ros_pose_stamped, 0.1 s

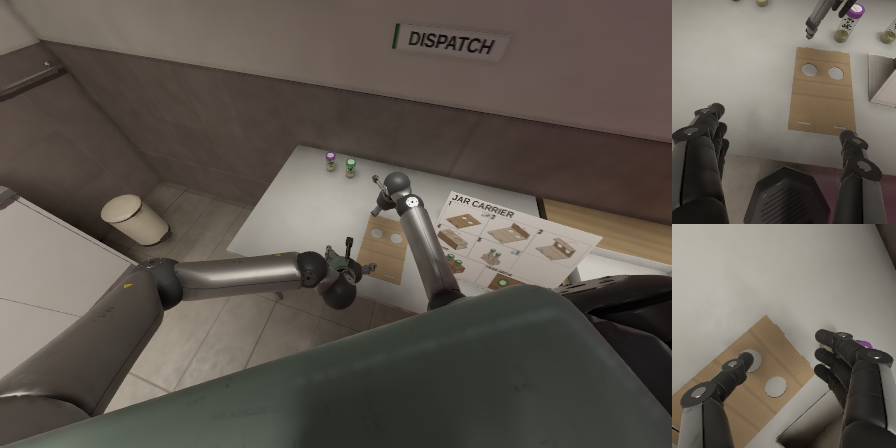R 604 -357 118, 35 -17 -92, 31 -91 28, 71, tips 0 -45 145, 23 43 146, 0 43 146, -23 43 146. L 400 -144 165, 58 -33 -75, -51 -86 -1, 126, tips 0 76 145, 23 -74 147, 0 -74 147, -23 -74 147. Base. Head -16 56. Camera 124 -20 814, 54 -15 -83, -27 -96 0
right_pose: {position: {x: 0.6036, y: -0.3568, z: 0.1178}, orientation: {x: 0.963, y: 0.182, z: 0.161, w: 0.116}}
right_gripper: {position: 0.0708}
right_thumb: {thumb_x: 0.0000, thumb_y: -0.0451, thumb_z: 0.1450}
right_index: {index_x: 0.0230, index_y: 0.0434, index_z: 0.1463}
right_middle: {middle_x: 0.0000, middle_y: 0.0434, middle_z: 0.1463}
right_ring: {ring_x: -0.0230, ring_y: 0.0434, ring_z: 0.1463}
left_pose: {position: {x: 0.4003, y: -0.1435, z: 0.1653}, orientation: {x: 0.901, y: -0.250, z: 0.344, w: 0.088}}
left_gripper: {position: 0.1261}
left_thumb: {thumb_x: 0.0000, thumb_y: 0.0757, thumb_z: 0.1449}
left_index: {index_x: 0.0230, index_y: -0.0741, index_z: 0.1465}
left_middle: {middle_x: 0.0000, middle_y: -0.0741, middle_z: 0.1465}
left_ring: {ring_x: -0.0230, ring_y: -0.0741, ring_z: 0.1465}
base: {forward: 0.0000, left: 0.0000, turn_left: 0.000}
head: {pan: -0.275, tilt: 0.973}

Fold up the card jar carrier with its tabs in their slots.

right_pose: {position: {x: 0.6126, y: -0.3613, z: 0.0870}, orientation: {x: 0.981, y: 0.149, z: 0.108, w: 0.053}}
right_gripper: {position: 0.0691}
right_thumb: {thumb_x: 0.0000, thumb_y: -0.0441, thumb_z: 0.1450}
right_index: {index_x: 0.0230, index_y: 0.0422, index_z: 0.1463}
right_middle: {middle_x: 0.0000, middle_y: 0.0422, middle_z: 0.1463}
right_ring: {ring_x: -0.0230, ring_y: 0.0422, ring_z: 0.1463}
left_pose: {position: {x: 0.3962, y: -0.1589, z: 0.1144}, orientation: {x: 0.899, y: -0.264, z: 0.347, w: 0.051}}
base: {forward: 0.0001, left: -0.0001, turn_left: 0.000}
